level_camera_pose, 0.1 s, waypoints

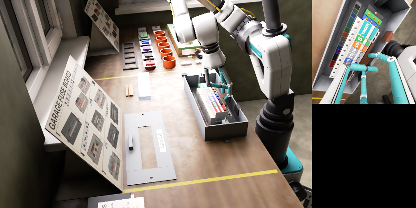R 219 599 923, 25 97 3, 96 -25 11, 42, tips 0 39 171, 19 9 201, -20 10 201. Base. Camera 666, -3 56 83, 100 6 0
R555650481525597503596475511042t500500500i500500500m500500500 B500500500

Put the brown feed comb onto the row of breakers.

R555651481525597503596475510029i493498498m507499499
